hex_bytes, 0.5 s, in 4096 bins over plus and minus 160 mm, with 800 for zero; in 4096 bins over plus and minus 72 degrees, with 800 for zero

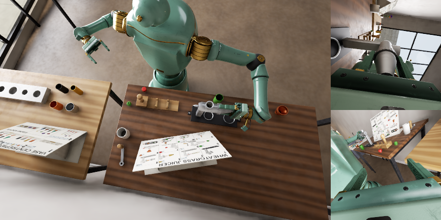R -473 852 644, 67 18 -72, -74 21 -64, 110. L 244 789 239, -99 0 15, 2 -100 9, 58. Base. Camera 949, -5 96 29, 100 5 0

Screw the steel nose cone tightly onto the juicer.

8008008008008008000007F88047F88048007FB56C800800800
